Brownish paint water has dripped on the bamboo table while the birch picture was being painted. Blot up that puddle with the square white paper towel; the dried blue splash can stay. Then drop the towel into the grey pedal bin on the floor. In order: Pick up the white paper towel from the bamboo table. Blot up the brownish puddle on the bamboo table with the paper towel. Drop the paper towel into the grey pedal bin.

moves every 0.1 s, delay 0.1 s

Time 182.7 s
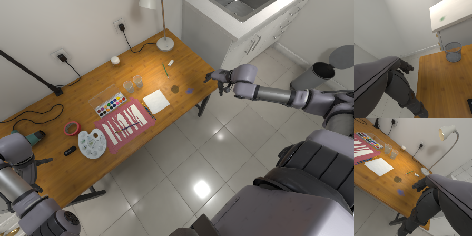C569 R550666358500600500437500577096t515488623i526605624m505606625r484606622l460602603e628596290 L349666248497600506535496594096t515512623i526395624m505394625r484394622l460398603e414619208

hold
B501498505
B505494519
B509488537
B513484551
B516481561
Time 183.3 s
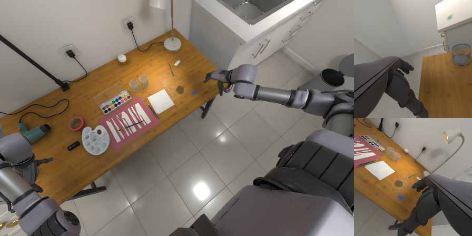C569 R550666358500600500437500577096t515488623i526605624m505606625r484606622l460602603e630596287 L349666248497600506535496594096t515512623i526395624m505394625r484394622l460398603e414619210

B517480563
B515481559
B513484550
B509489534
B504495517
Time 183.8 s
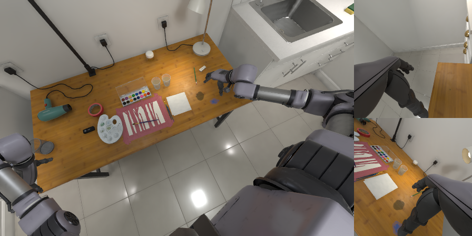C569 R550666358500600500437500577096t515488623i526605624m505606625r484606622l460602603e629596288 L349666249497600506535495593096t515512623i526395624m505394625r484394622l460398603e414619209

hold
hold
hold
hold
hold
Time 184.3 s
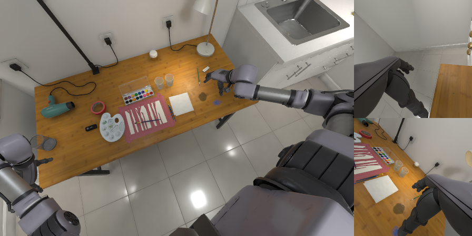C569 R550666358500600500437500577096t515488623i526605624m505606625r484606622l460602603e628596290 L349666249497600506535496594096t515512623i526395624m505394625r484394622l460398603e415619208

hold
hold
Rm500487500r500495501
Rm500461491r502472499l503485506
Rm500443468r505440477l510454501
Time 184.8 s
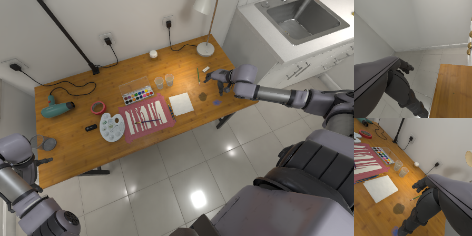C569 R550666358500600500437500577096t515488623i526605624m505599625r484603622l460602603e628596290 L349666249497600506535496594096t515512623i526395624m505394625r484394622l460398603e415619208

Ri500499500m500452453r504441451l513437477
Rm500476459r502465451l509453453
Rr500491467
Rr500500487l500498479
Rr500500494l500499494
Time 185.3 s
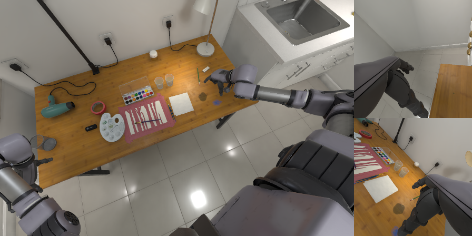C569 R550666358500600500437500577071t515488623i526604625m505544575r489540570l473537564e628596290 L349666249497600506535496594096t515512623i526395624m505394625r484394622l460398603e415619208

R499502501500502501500t500502501i499493501l500501496
R494506502500506503500t500506501i499490501
R488511502500511505500t500509501i499488501
R482515502501516507500t500511501i499489500
R479519503501519509500t500511501i499489500
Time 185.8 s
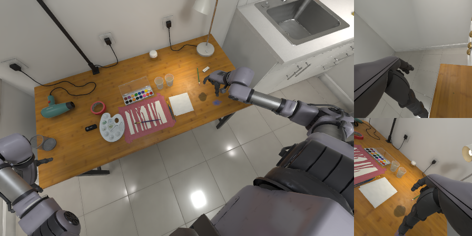C569 R547670359494600500446497584060t515494624i525593626m505544575r489540566l473538559e624610284 L349666248497600506535496594096t515512623i526395624m505394625r484394622l460398603e415619208

R478521503501522510500i499489500
R477522504501523510500t500504498i500495500
R475523504501523510500t500506499i500496500
R475523504501523510500t500509500
R475523504501524510500t500506500i499491499m500500499
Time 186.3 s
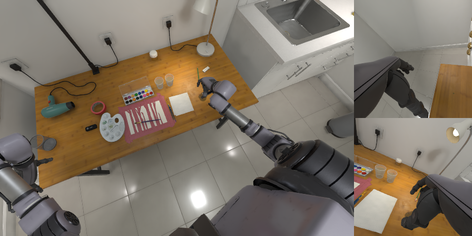C569 R534681362477597507486489598041t515506624i524581626m505544575r489540566l473538559e599640269 L349666249497600506535496594096t515512623i526395624m505394625r484394622l460398603e415619208

R476523504501524511500t500499500i500499500
R476523503501524511500t499500500i500501500
R476523503501523510500t500502500
R477524503501523510500i500502500
R478525503501523510500
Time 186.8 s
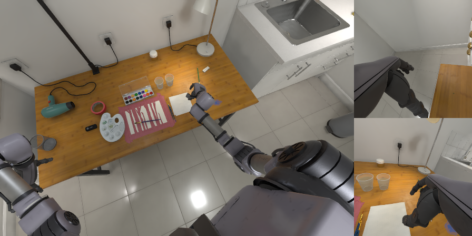C569 R520693364465591521532490594036t515511624i523580625m505544574r489540566l473538559e572651260 L349666248497600506535496594096t515512623i526395624m505394625r484394622l460398603e415619208

R479526503501523510500
R479527503501524511500
R479526503501523511500
R481526502501522510500
R484524502500520509500
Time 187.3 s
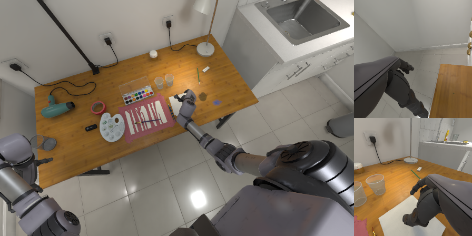C569 R508707367461583539569499572035t515512624i524580625m505544574r489540566l473538559e552651261 L349666248497600506535496594096t515512623i526395624m505394625r484394622l460398603e415619208

R487520501500517508500
R491515501500513506500
R494510501500508504500
R498505501500504502500
hold
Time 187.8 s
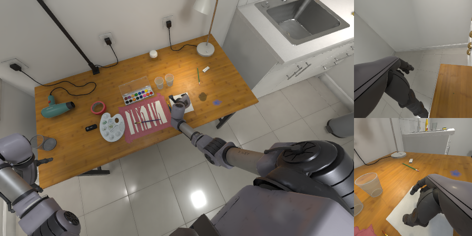C569 R503716368462579549584507553035t515512624i524580625m505544574r489540566l473538559e540647267 L349666249497600506535496594096t515512623i526395624m505394625r484394622l460398603e415619208

hold
hold
R500501500
R502503500
R503504500
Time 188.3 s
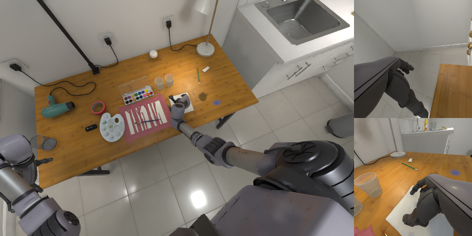C569 R503716367462579549584508553035t515512624i524580625m505544574r489540566l473538559e540647268 L349666249497600506535496594096t515512623i526395624m505394625r484394622l460398603e415619208

R503505499
R502505499
R502505500
R503505501
R503505500
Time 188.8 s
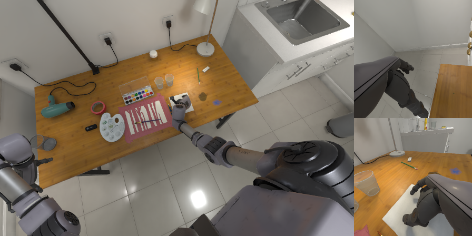C569 R504719367462579549584508553035t515512624i524580625m505544574r489540566l473538559e540647268 L349666248497600506535496594096t515512623i526395624m505394625r484394622l460398603e415619208

R503505499
R501506500
R500506500
R500505500
R500506499
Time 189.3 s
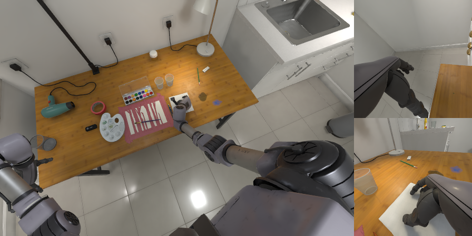C569 R505722367462579549584508553035t515512624i524580625m505544574r489540566l473538559e540646270 L349666249497600506535496594096t515512623i526395624m505394625r484394622l460398603e415619208

R500500500
hold
hold
hold
hold
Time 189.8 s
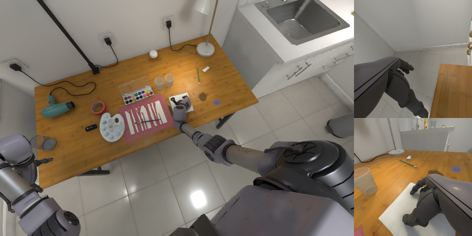C569 R505722367462579549584508553035t515512624i524580625m505544574r489540566l473538559e540646270 L349666249497600506535496594096t515512623i526395624m505394625r484394622l460398603e415619208

Rt499500500
hold
R500501499
R500503499
hold
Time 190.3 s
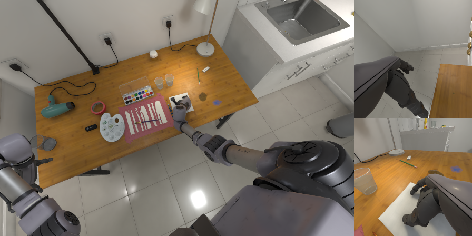C569 R505722367462579549584508553035t515512624i524580625m505544574r489540566l473538559e540646270 L349666249497600506535496594096t515512623i526395624m505394625r484394622l460398603e414619208

hold
Rt499503500i499496500
Rt499504500i499495500
hold
Ri500495500
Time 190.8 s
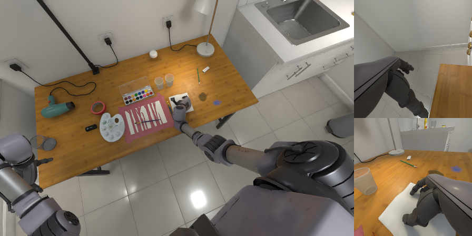C569 R505722367462578549584508553034t516512624i523578625m505544574r489540566l473538559e540646270 L349666249497600506535496594096t515512623i526395624m505394625r484394622l460398603e415619208

Rt499504500i499495500
hold
Rt499500500i499495500
Ri499495500
hold
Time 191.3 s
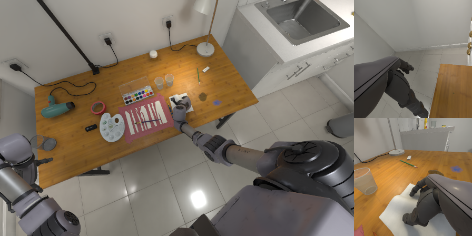C569 R505722367462578549584508553031t516513625i523574626m505544574r489540566l473538559e540646270 L349666249497600506535496594096t515512623i526395624m505394625r484394622l460398603e414619208

R500503499i499494500
R500503499500500500500
Ri499494500
Ri500493500
Ri499493500
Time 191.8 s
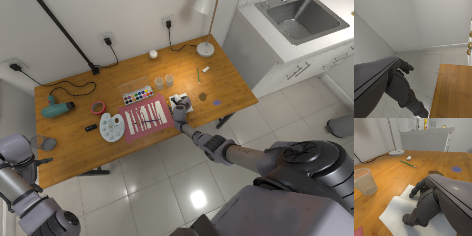C569 R505722368462578550584507553030t515512625i522569626m505544574r489540566l473538559e540646270 L349666249497600506535496594096t515512623i526395624m505394625r484394622l460398603e414619208

Ri500492499
Ri499491499
Ri499492499
Ri499494500
Ri499494500
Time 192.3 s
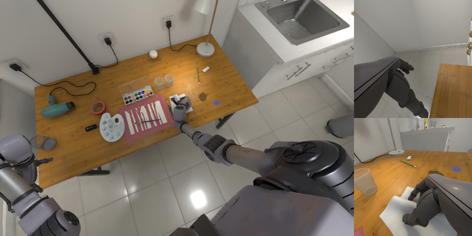C569 R505722368462578549584507553024t516512625i522559626m505544574r489540566l473538559e540646270 L349666249497600506535496594096t515512623i526395624m505394625r484394622l460398603e414619208

Ri499494500
Ri499493500
Ri499492499
Ri499492498
Rt500505500i500496499
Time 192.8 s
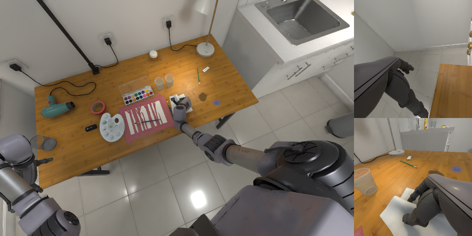C569 R505722368462578549584507553020t516513625i521552626m505544574r489540566l473538559e540646270 L349666249497600506535496594096t515512623i526395624m505394625r484394622l460398603e414619208

Rt499513499i499491497m500500499r500500499l500500499
Rt500521497i499485493m500500497r500500497l500500497
Rt500526495i498481490
Rt500523495i499485492m500500497r500500497
Rm500500497r500500497l500500498
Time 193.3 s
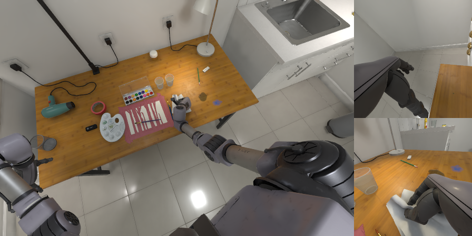C569 R505722367462578549584508553002t517524624i520539621m505544571r489540563l473538557e540646270 L349666249497600506535496594096t515512623i526395624m505394625r484394622l460398603e415619208

Rt500519495m500500497l500500498
R502503499t500520495m500500497r500500497l500500498
Rt500521495m500500497r500501497l500500498
Rm500500497l500501498
Rt500521494m500500497r500501497l500501498
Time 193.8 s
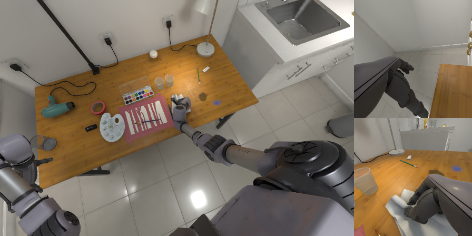C569 R505722367462578549584508553002t517525624i520540622m505544567r488541559l473538554e540646270 L349666249497600506535496594096t515512623i526395624m505394625r484394622l460398603e415619208

R501500500500500500500m500500497r500501498l500501498
R503495500500500499500m500501498l500501498
R506487500500501499500m500501498r500501499
R512480501500502499500t499514497i499492496r500501499l500501499
R520475504501503499500t499509498i500497498r500501499
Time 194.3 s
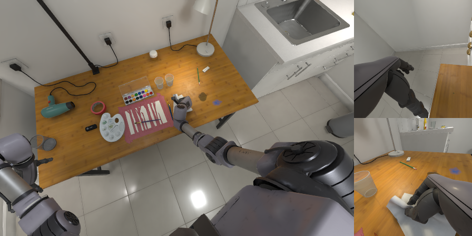C569 R506718367462578549585508552002t517526624i520540622m505545563r488542556l472540551e542647269 L349666248497600506535496594096t515512623i526395624m505394625r484394622l460398603e415619208

R530478506501504500500
R539484508500504500500i500496498
R545491508500504500500
R545497508501504500500
R545501508501504500500
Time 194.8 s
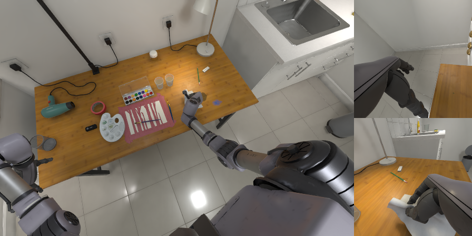C569 R526710371466578552588507547001t515527624i520542623m505545562r488543556l472540551e555650265 L349666249497600506535496594096t515512623i526395624m505394625r484394622l460398603e414619208

R545504509501504499500
R541510508500504499500
R533516506500503500500
R522518503500502500500
R512517501500502500500
